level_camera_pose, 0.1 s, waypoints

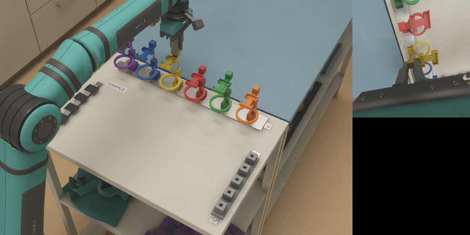R -5 916 1107, 0 100 0, -52 0 -85, 16. Camera 1089, -1 74 67, 100 1 0
R499729527500600500448500415016

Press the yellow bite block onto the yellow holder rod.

R499735527500600500447500415000
